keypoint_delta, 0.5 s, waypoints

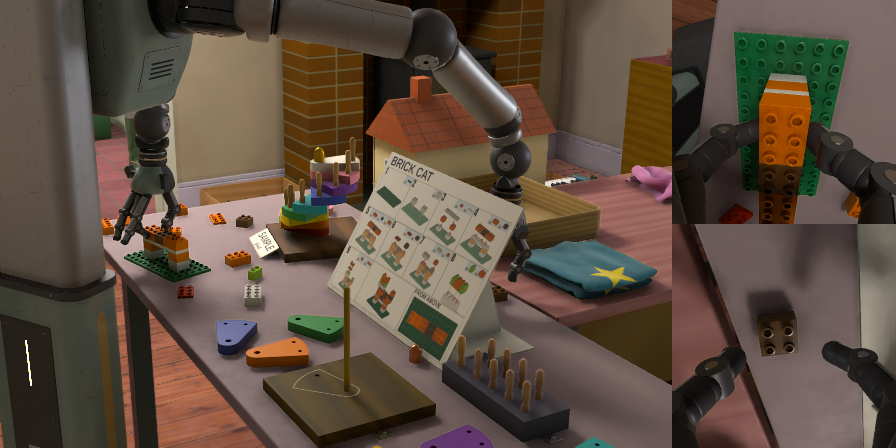R 308 707 1766, -7 100 -2, -94 -7 -34, 53, tips 0 -36 145, 23 102 129, 0 35 146, -23 102 129. L -393 688 1989, -3 100 -5, 74 5 67, 25, tips 0 22 144, 23 -79 145, 0 -21 145, -23 -87 141. Base. Camera 757, 0 32 95, 100 1 0

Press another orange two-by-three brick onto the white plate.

R500500501504501501496500497t500500500i500500501m500500500r500500500 L500513500489500490510501509t500476490i500500500m500536482r500499500 B500500500
